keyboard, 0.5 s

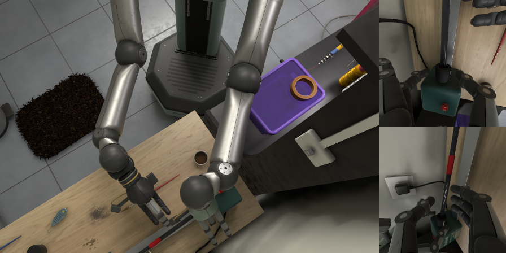R -74 917 -33, 55 47 -69, -36 88 31, 32, tips 0 -25 145, 23 24 147, 0 24 147, -23 24 147. L 44 922 -2, 10 98 -14, -52 18 84, 51, tips 0 35 145, 23 -100 131, 0 -34 146, -23 -102 129. Camera 1011, 1 97 26, 100 -1 0

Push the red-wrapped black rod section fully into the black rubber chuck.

R> f13 x1 L> f13
